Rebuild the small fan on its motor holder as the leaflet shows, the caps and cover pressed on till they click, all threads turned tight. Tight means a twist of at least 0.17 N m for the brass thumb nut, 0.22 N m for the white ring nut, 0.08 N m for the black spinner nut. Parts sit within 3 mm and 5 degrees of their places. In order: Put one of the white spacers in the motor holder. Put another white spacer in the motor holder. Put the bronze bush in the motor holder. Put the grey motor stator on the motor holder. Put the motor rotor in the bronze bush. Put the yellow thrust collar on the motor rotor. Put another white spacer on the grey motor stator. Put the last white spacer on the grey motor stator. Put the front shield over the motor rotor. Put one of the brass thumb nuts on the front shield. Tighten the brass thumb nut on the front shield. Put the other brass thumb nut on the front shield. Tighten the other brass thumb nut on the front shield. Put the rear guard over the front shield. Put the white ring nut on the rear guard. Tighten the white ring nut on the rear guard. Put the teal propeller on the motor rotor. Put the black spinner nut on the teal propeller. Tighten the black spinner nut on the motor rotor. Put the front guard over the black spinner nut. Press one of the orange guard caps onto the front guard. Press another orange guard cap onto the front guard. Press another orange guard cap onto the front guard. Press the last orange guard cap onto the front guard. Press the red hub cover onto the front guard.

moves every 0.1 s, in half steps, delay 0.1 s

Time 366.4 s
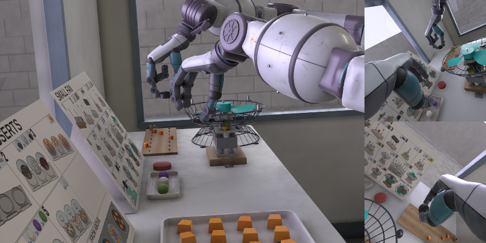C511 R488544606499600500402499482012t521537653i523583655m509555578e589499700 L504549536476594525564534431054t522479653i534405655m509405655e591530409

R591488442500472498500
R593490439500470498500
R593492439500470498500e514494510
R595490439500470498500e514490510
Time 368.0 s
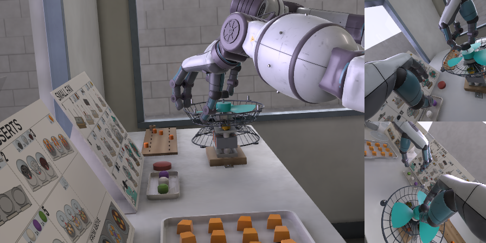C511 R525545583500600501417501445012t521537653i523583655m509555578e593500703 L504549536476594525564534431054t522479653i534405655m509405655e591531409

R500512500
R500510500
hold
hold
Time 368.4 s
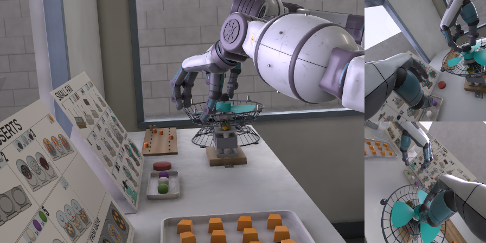C511 R525547583501600501417501445012t521537653i523583655m509555578e593501703 L504549536476594525564534431054t522479653i534405655m509405655e591531409

hold
R502504502496500503500
R502506502493500505500
R503506504
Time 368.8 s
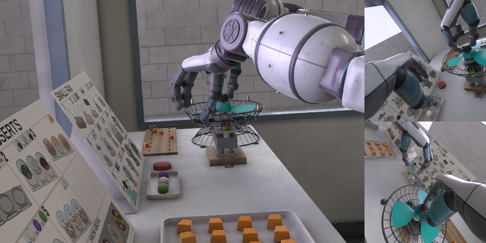C511 R525547583499600498416498445011t521537653i523583655m509555578e594502705 L503549536476594525564534431054t522479653i534405655m509405655e591531409

hold
hold
hold
hold
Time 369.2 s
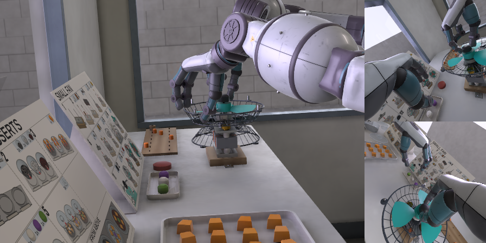C511 R526547583498600497417497445011t521538653i523583655m509555578e595502705 L504549536476594525564534431054t522479653i534405655m509405655e591531409

R500502500500520500500e492488491
R502502498500538500500
R501502496500550500500
R502502498502548500500
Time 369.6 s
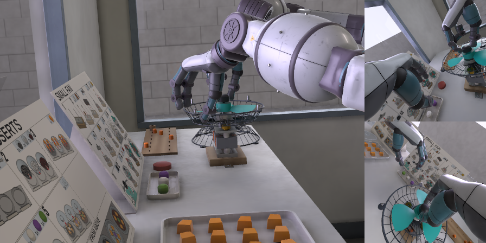C511 R526548583498600497407497463011t521538653i523583655m509555578e593500703 L504549536476594525564534431054t522479653i534405655m509405655e591530409

R500502500502532502500t503511497
hold
hold
hold
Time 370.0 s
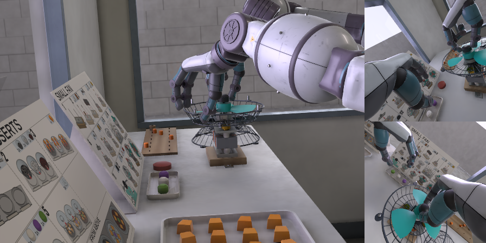C511 R526548583497600498403497477011t522538653i523583655m509555578e590499701 L504549536476594525564534431054t522479653i534405655m509405655e591530409

hold
Rt501506499i501493499
Rt499500500i500500501
Rt500499500i500501500
hold
Rt500499500i500500499
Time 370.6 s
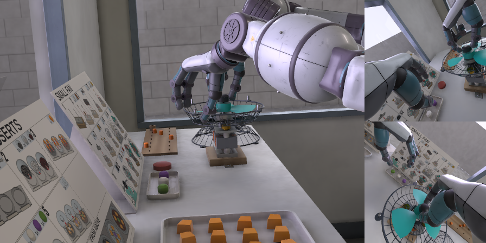C511 R526548583497600499403497477014t522536653i523584655m509555578e590499701 L504549536476594525564534431054t522479653i534405655m509405655e591530409

Rt500499500i500501500
Rt500494500i499505500m500500501
Rt500492500i499506500m500499507
Rm500498509
Ri500501500m500498509
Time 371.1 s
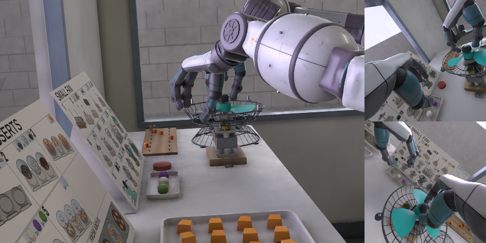C511 R526548583497600499403497477021t521531653i522589655m509555581e590499701 L504549536476594525564534431054t522479653i534405655m509405655e591530409

R498498498500500498500i500498500m500500507
R495496497503500493500m500501505e492484491
R495496497
Rm500501502
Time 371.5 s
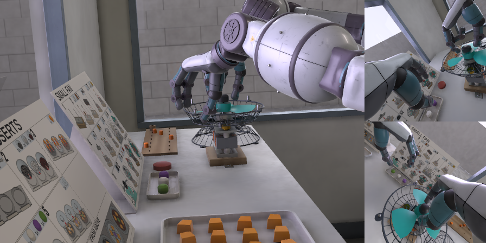C511 R525547583500600500403499476023t521528653i522589655m509554591e589497699 L504549536476594525564534431054t522479653i534405655m509405655e591530409

hold
R498500502
hold
hold
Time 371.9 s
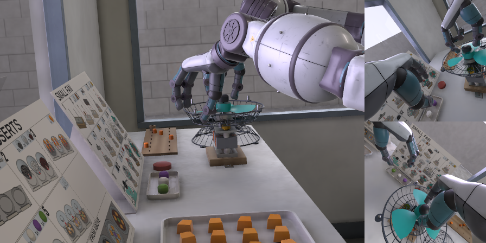C511 R525547583500600500403500477024t521528653i522589655m509555593e589497699 L504549536476594525564534431054t522479653i534405655m509405655e591530409

hold
Lt500501500i500498500m500501499
Lt500508501i498490502m499513494
Lt499520502i494481502m498530475
Lt500529499i492476499m499537452
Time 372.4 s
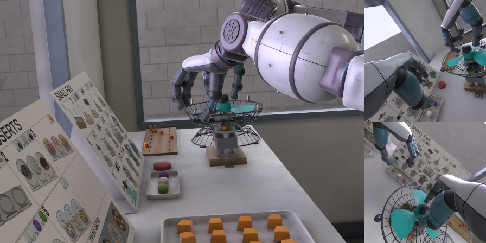C511 R525547583500600500403500477024t521528653i522589655m509555593e589497699 L504549536476594525564534431060t521488655i531394657m507421645e591530409

Lt500526497i491478497m501523454
Li493485496m501508468
hold
Lm500501493
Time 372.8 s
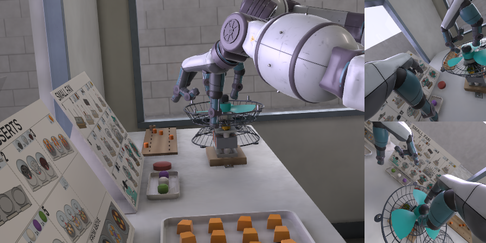C511 R525547583500600500403500477024t521528653i522589655m509555593e589497699 L504549536476594525564534431085t521513652i522372653m508445596e591530409

Li500499500
hold
hold
hold
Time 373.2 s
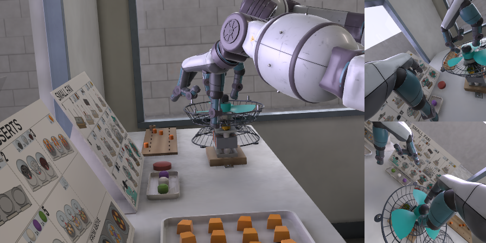C511 R525547583500600500403500477024t521528653i522589655m509555593e589497699 L504549536476594525564534431086t521514652i522370653m508445593e591530409

R493500528 L505498507498516502500t500493502i500502501
R486500549 L511498514495532505500t500490502i500505502
R475500529 L514496522491546508500t500487501i500508502
R469500483 L517494526489554508500t500488500i500510501
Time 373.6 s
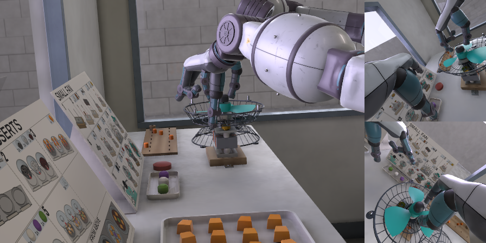C511 R523547589500600500403500477024t521528653i522589655m509555593e592498702 L505549538478594526553534422076t521506654i522374654m508445593e591530410

R480502443e451486454 L518496523489560508500t500491500i500509500
R502502431e453484453 L518498521491562508500t500491500i500507499
R531500442e470482467 L518496523493562509500t500490500i500507499
R546500464t507511500 L521496525493562509500t500489500i500509500
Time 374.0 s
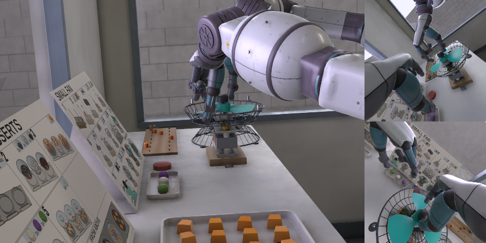C511 R522548578500600500403500476028t520523653i522589655m509555593e584496695 L510548544483595528510530405054t521491654i522388655m508445593e583533417

R549498500 L519494525493562509500t500490500i500510500
R542500533t501501500 L519496527492562510500t500491500i500510500
R520500557t500499500 L519494529492560512500t500492500i500511500e449504558
R495500568 L519494529494560511500t500492500i500511500e449496559
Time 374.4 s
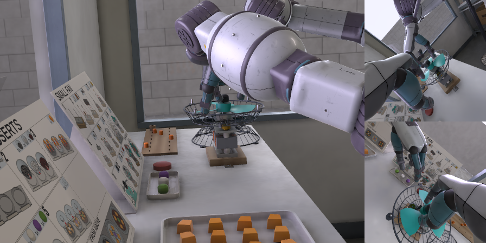C511 R530547580499600500403499477023t522528653i522590655m509555593e587496697 L513547548487594530472526407038t521481654i522400655m508445593e576536424

R469502558t499499500 L519494525494562511500t500491500i500511500e448492564
R456502540i500490499 L519496527494562511500t500491500i501511500
R451502500 L521496527494562511500t500490500i501511500
R458500467i500499500 L519498525496560511500t500490500i501511500
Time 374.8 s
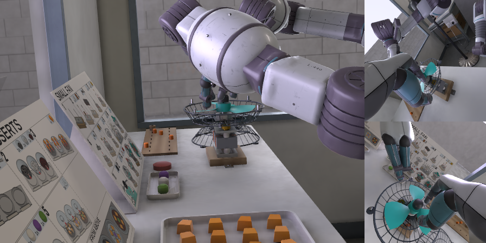C511 R524547590500600500403500476024t521527653i522588655m509555593e594499704 L517546554491594532435519427021t521470654i523413655m508446593e566536436

R480500441i500501500e451484454 L518498523496560513500t500489500i501511500e457488568
R505500434 L518498523498560513500t500490500i501506500e461482566
R533500444t505505500 L521498525498560514500t500495500i501506500
R546500462t507511500 L518506523498558513500t500499499i500502499
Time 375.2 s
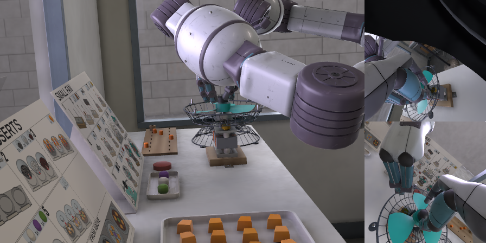C511 R523547578500600500403500476028t519523653i522589655m509555593e585496695 L522545560497594535407511464002t521457654i524425655m508446593e556534452

R549502500 L513520518498544511500t501494498i501508498m500500499
R540500532t501501500 L509528515497530507500t500498500i500501500m501500500
R518500558 L505522507499516504500t500496499i500503499m500500499
R495498566t499498500e550508542 L503508504t501489497i502510497m500500497
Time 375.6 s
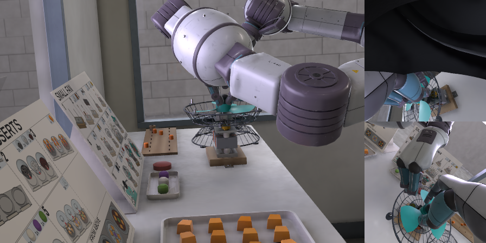C511 R530547581499600500403499476025t522528653i523593655m509555593e589498700 L524549562500594535401505487000t522454653i524430654m509445592e553536459

R469502558t499499500e536508530 Lt502483494i503517494m500501496
R456500538i500490499e514500510 Lt501487496i502512496m500500496
R452500502e483500487 Lt499506502i499494502m500500503
R458500469i500499500 Li499493502
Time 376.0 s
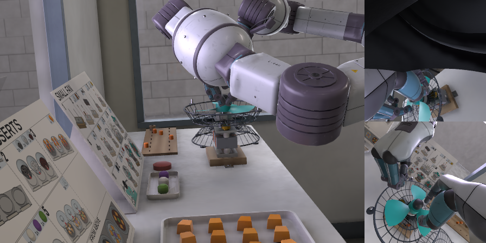C511 R523547589500600500403500477024t521527653i522588655m509555593e593498703 L524549563500594534401505488000t522450652i525434653m508446589e553536459

R482502440i500501500
R505502432 Lt500503500
R531500442e468484465
R545500464t507510499 Lt501500500i500501500
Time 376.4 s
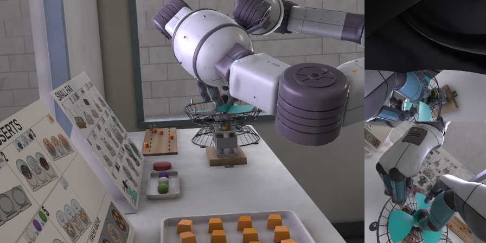C511 R522548579500600500403500476031t518520654i522588655m509555593e586498697 L524549563500594534401505488000t521455653i524428655m508446593e553535459

R549498500 Lt500499500
R542500533t501501500
R518500558t499499500
R497500563
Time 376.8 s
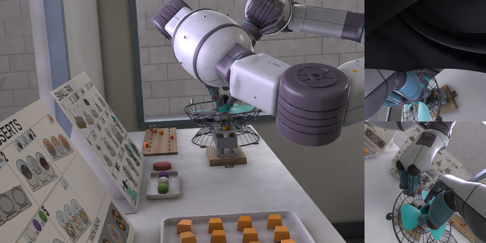C511 R530547580499600500403499477024t522528653i523589655m509555593e587496697 L524549562500594535401505487000t521455653i524429655m508446593e553535459

R474502537e519506515
R468502503i499490499e490496490
R476500480i500492499
R490498477i500498500
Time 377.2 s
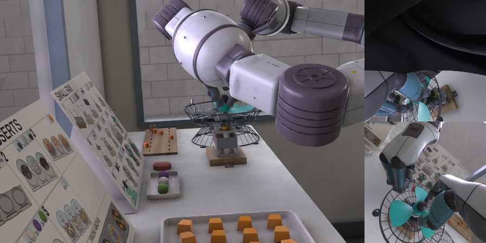C511 R525547585500600500403500476024t521527653i522588654m509555593e590498701 L524549563500594534401505488000t521455653i524429655m508446593e553535459

R500500486i500501500
R501500496
hold
hold
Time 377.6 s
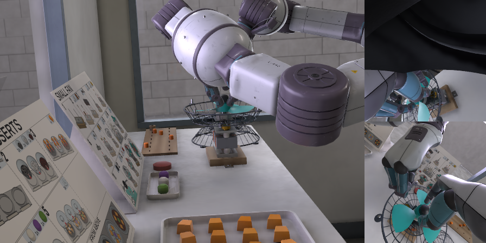C511 R525548583500600500403500477024t521527653i522588654m509555593e589498699 L524549562500594534401505488000t521455653i524429655m508446593e553535459

hold
R493500530 L490506504500514500500e492478512
R485500551 L481512507500528500500e483462529
R471500533 L476518512498532500500t500501500e481454534
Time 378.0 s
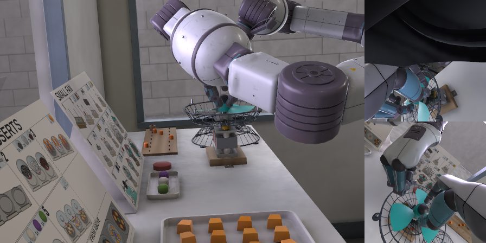C511 R524548587500600500403500477024t521527653i522589654m509555593e592499702 L522550563503594535400505496000t521455653i524429655m508446593e552532461

R469502485 L480524516498526500500e485462531
R482502442 L488532510500516500500e491468518
R504500428 L497532505500504500500e498472500
R531498442 L509522505500492502500e505480481
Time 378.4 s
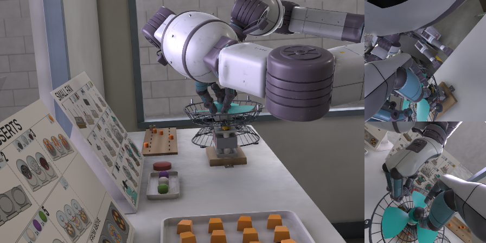C511 R520548583500600500403500476031t515521653i522589654m509555593e588498699 L520556565508594534401506509000t521456653i524429655m508446593e549527466

R546498462t508510500 L515510504498482502500e509492472
R549500500 L516504499498476500500
R542500531t501502500 L516498501500474500500
R518500558t499500500e548508542 L518498501500476500500
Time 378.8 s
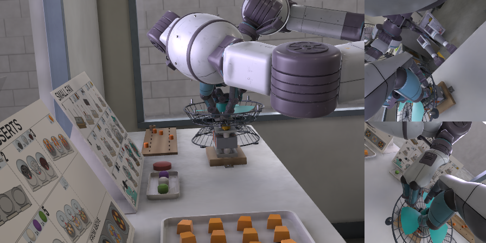C511 R529548579499600500403499476023t523528653i522589654m509555593e587497698 L523558565502594533400505494000t521456653i524429655m508446593e552525460

R495500566e550506542 L518500501502476500500
R469502558t499499500 L518502499502476500500e517518467
R456500540i500491499 L516500499502474500500e519520466
R451502500i500496500 L518502499502476500500i500499500
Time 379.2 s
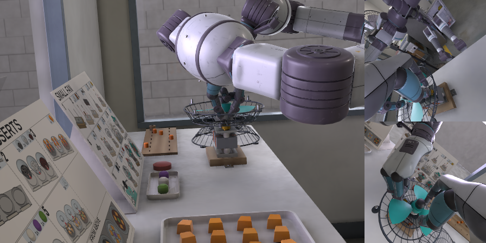C511 R525548590500600500403500476024t522527653i522589654m509555593e594498704 L526558566496594533403504477000t521456653i524429655m508446593e555527453

R458500467i500499500 L513498496502478500500
R482502440
R505500434i500501500 L502500498
R531500444 L502500502502500500500
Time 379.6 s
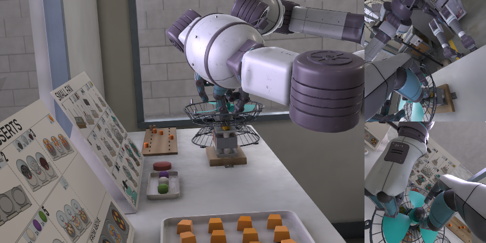C511 R521548581501600500403501476032t516519653i522588655m509555593e586498697 L528557566493594533405504468000t521456653i524428655m508446593e557528449

R542500462t507510500e487486486
R548500498
R542498531t501502500
R520500559t499499500
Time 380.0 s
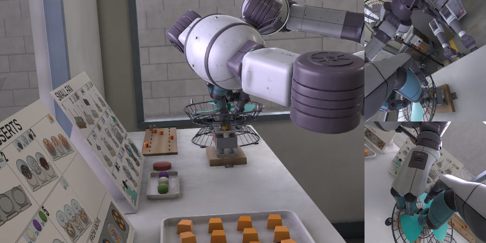C511 R529548579499600500403500476023t522529653i522589655m509555593e587497698 L528558565493594534405505468000t521456653i524428655m508446593e557528449

R495500568
R469502558e533510527
R456502538i500490499e514500510
R451498500e483494485
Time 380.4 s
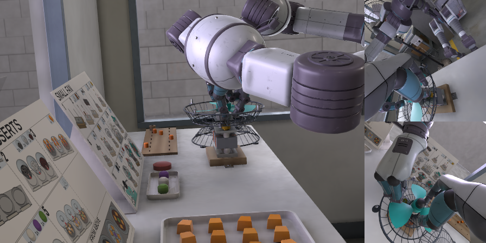C511 R525548590500600500403500476024t521527653i522589655m509555593e594499704 L528558566493594534405505468000t521456653i524428655m508446593e557529449

R458500469i500499500
R480500441 L498500498
R505502434
R531500444
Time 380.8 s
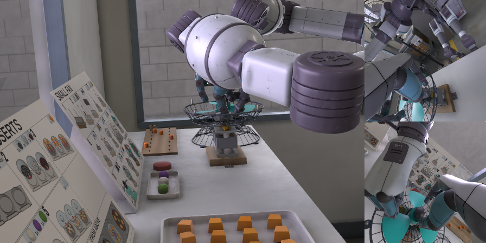C511 R521548581501600500403501476031t516520653i522588655m509555593e586498697 L528558566493594534405505468000t521456653i524428655m508446593e557528449

R544500462t507509500e487488486
R548500498t503506500
R542500531t501502500
R520500559t499499500
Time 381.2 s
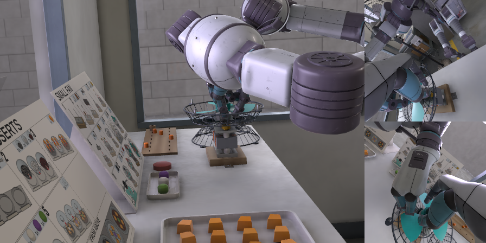C511 R529548579499600500403499476023t522529653i522588655m509555593e587497698 L528558565493594534405505468000t521456653i524428655m508446593e557528449

R495500568
R468502560e536510530
R456502538i499490499e514502512
R451498500
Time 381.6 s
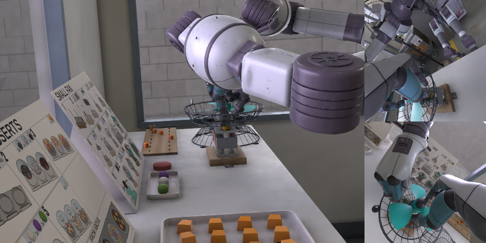C511 R525548590500600500403500476024t522527653i522589655m509555593e594499704 L528558566493594534405505468000t521456653i524428655m508446593e557529449

R460500466i500499500
R480502441i500501500
R505502434
R531500444e468486465
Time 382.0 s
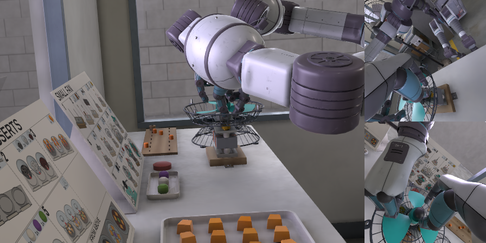C511 R521548581501600500403501476032t516519654i522589655m509555593e586498697 L528557566493594534405505468000t521456653i524428655m508446593e557529449

R545500464t507510500e487486482
R549498500e514494510
R542502531t501502500e534504531
R518500558t499499500e548508542
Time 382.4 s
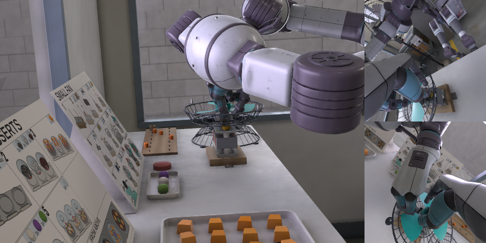C511 R529548579500600500403500477023t523529653i522589655m509555593e587497698 L528558565493594534405505468000t521456653i524428655m508446593e557529449

R493498566
R470502560
R456502540i500491499
R451500500
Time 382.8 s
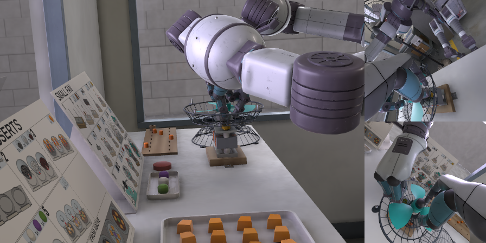C511 R526548589500600500403500476025t522527654i522590655m509555593e594499704 L528557566493594534405505468000t521456653i524428655m508446593e557529449

R458502467i500499500
R482500440e451482454
R505500434
R531498444
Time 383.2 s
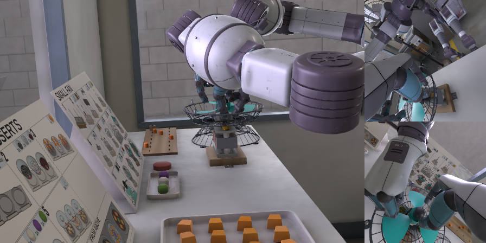C511 R521548581500600500403501476032t516519654i522589655m509555593e586497697 L528558566493594534405505468000t521456653i524428655m508446593e557529449

R544500462t506509499
R549500500t503506499
R542500531t501501500
R520500559t499500500e550504544
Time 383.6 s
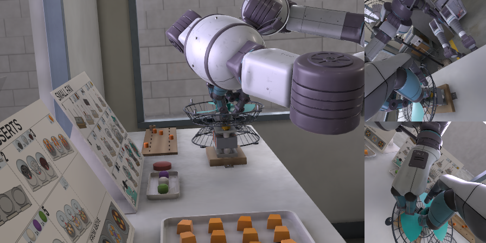C511 R529548579499600500403499477023t522528653i522589655m509555593e587497698 L528558565493594534405505468000t521456653i524428655m508446593e557529449

R495500566t499499500
R470502560
R456504540i500490499
R451500500
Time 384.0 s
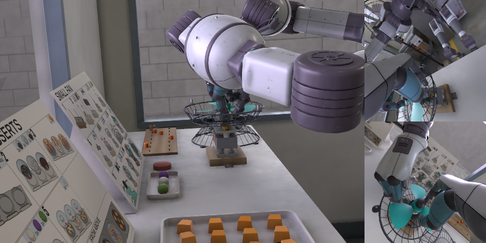C511 R525548590500600500403500476024t521527653i522589655m509555593e594499704 L528558566493594534405505468000t521456653i524428655m508446593e557528449

R458500467i500499500
R480500441i500501500e452486456
R505500434e453484453
R531500444e468486465
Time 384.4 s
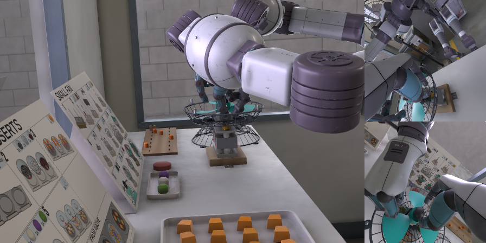C511 R521548581501600500403501476031t516520653i522589655m509555593e586498697 L528558566493594534405505468000t521456653i524428655m508446593e557529449

R544498462t507509500e487488486
R551502499
R542500531t501501500
R518498558t499499500
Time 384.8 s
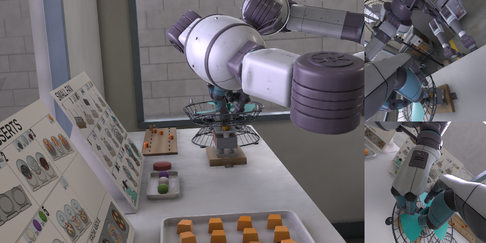C511 R529548579499600500403499476023t523528653i522589655m509555593e587497698 L528558565493594534405505468000t521456653i524428655m508446593e557528449

R495500568
R470502560e535508528
R456500538i500490499
R451498500
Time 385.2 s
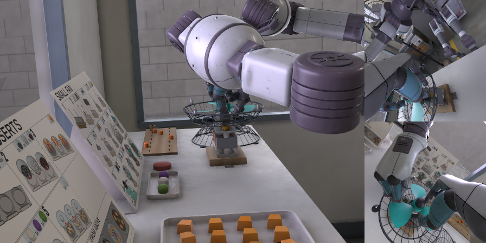C511 R526548589500600500403500476025t522527653i522590655m509555593e594499704 L528558566493594534405505468000t521456653i524428655m508446593e557529449

R460502466i500499500
R480502443
R505500434e453484453
R531500444e470480467
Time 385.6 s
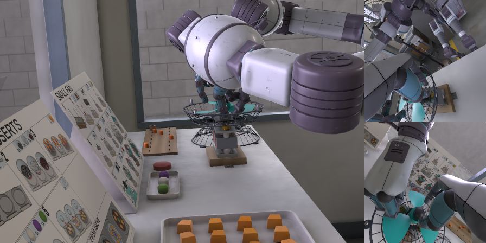C511 R521548581501600500403501476031t516520653i522588655m509555593e586498697 L528558566493594534405505468000t521456653i524428655m508446593e557529449

R543498458t506509500e482488479
R533500480t503506500e495498495
Rt501502500e500496498
Rt500499500
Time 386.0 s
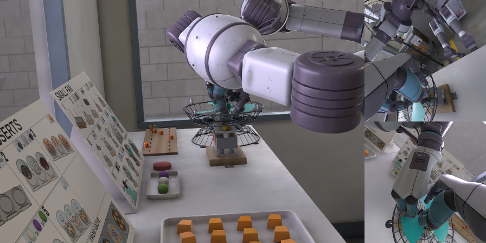C511 R527548576500600500403500476023t522528653i522588655m509555593e584496694 L528558565493594534405505468000t521456653i524428655m508446593e557528449

Rt499499500
hold
R510500510
R523500528
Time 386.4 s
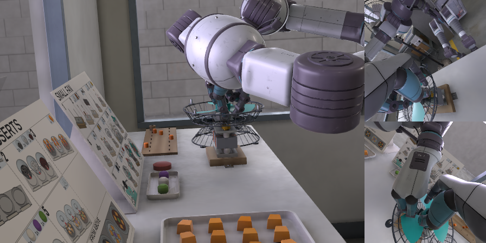C511 R527548576500600500403500477024t521527653i522588655m509555593e584496695 L528557565493594534405505468000t521456653i524428655m508446593e557528449

R525500549
R509500563
R482502562
R463502553502502498500i499490499
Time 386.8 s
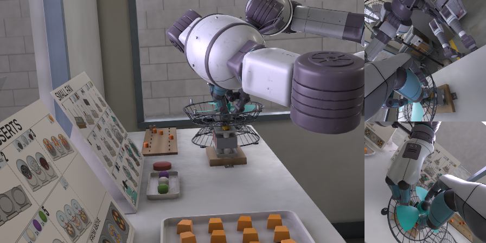C511 R529548585499600500403499476028t521527653i522598655m509555593e591498701 L528557565493594534405505468000t521456653i524428655m508446593e557528449

R453500520i500491499e495500497
R452498482i500498500e469492473
R467500451i500501500e455490461
R491502435e452486456
